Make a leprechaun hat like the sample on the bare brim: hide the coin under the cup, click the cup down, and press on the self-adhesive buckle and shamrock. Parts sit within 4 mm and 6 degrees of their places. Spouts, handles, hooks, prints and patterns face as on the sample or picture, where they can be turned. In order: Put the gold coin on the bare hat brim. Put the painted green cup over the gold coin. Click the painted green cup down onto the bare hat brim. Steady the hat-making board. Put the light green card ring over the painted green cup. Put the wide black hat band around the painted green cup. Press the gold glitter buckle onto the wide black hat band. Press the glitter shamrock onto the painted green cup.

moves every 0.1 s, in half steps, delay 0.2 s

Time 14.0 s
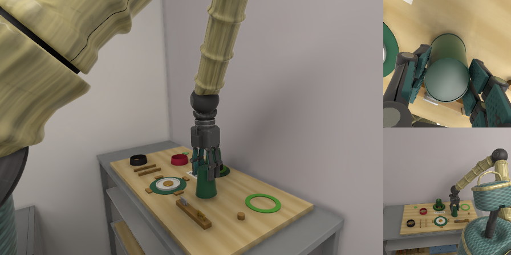C513 R505573421500600500570500429052e518425342

R404492563e447494571
R405504559e445500575
R412510555e450506571
R432514543
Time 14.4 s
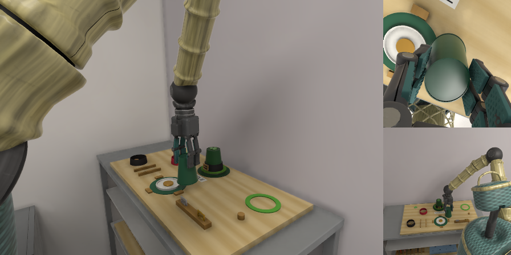C513 R490566431500600500571499429052e508422352

R454512531
R478508512
hold
R500500500
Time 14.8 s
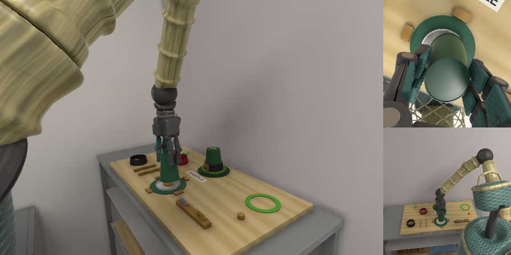C513 R473568442501600500570499429052e498423365

hold
hold
hold
R500512500
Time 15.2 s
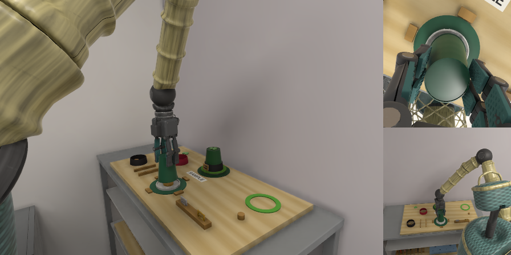C513 R472569442500600500570500429052e498423366

R499526501
R499528501
R499520501
R499514499
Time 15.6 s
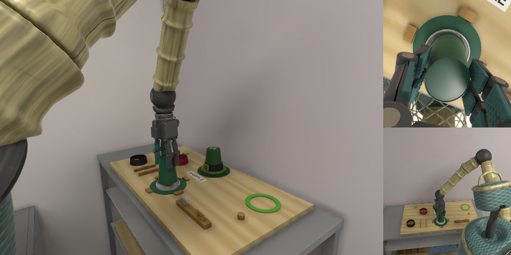C513 R472571442500600500570500429052e498425368

R500510497
R501510499e507510504
R500514500e507510504
Re502506504
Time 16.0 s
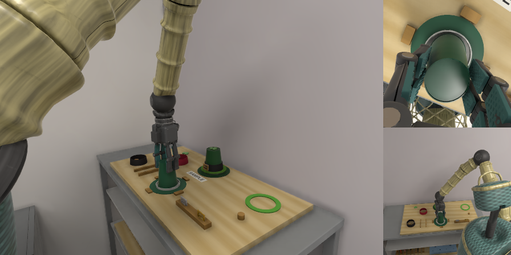C513 R471574443500600500570500429052e497426370

hold
hold
hold
R500502500500500500513
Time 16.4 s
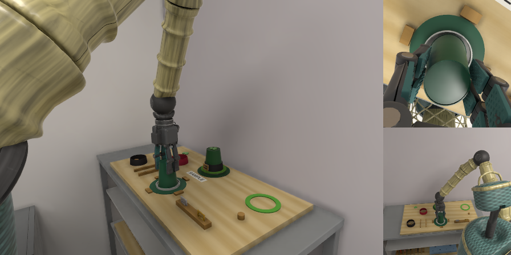C513 R472576443500600500570500429053e498427370

R500496500
R500468500
R500442500
R500446497
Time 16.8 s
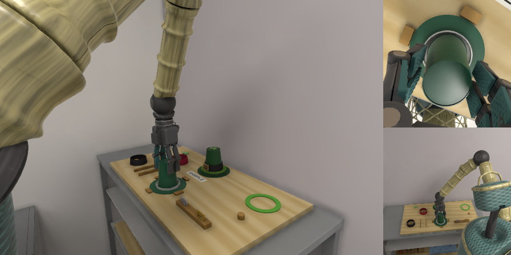C513 R472576443500600500570500429066e498427370

R501468499
hold
R500498503
hold
